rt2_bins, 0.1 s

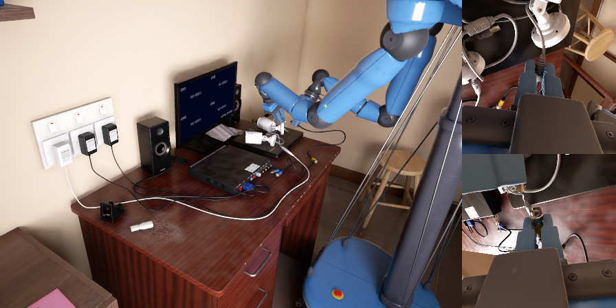R 463 -92 122, 19 48 -85, -17 -84 -51, 12. L 536 -89 127, -20 -49 -85, -17 -84 52, 12. Base. Camera -55 1230 708, 48 -74 -48, -83 -56 3

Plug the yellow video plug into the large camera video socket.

0 128 128 128 128 128 128 255 126 126 127 128 128 128 255 128 128 128
